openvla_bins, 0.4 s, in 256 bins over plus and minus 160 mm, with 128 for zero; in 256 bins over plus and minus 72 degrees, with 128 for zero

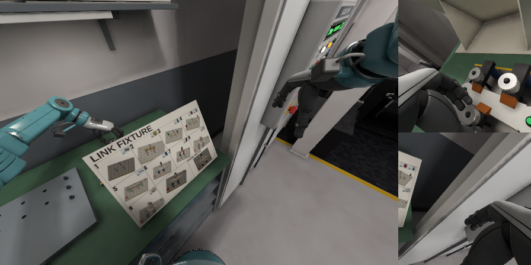R 218 -41 329, 0 72 69, 3 -69 72, 96, tips 15 -12 123, 21 106 124, 4 106 125. L -411 40 633, 0 72 69, -94 23 -24, 37, tips 15 -21 124, 24 -72 126, 6 -72 125. Base. Camera 556, 0 -72 -69

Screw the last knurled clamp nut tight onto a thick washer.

128 128 128 128 128 128 255 128 128 128 128 128 128 128 128 128 128 128 128 128 89 91 97 128 128 128 128 128 128 128 128 128 128 128 128
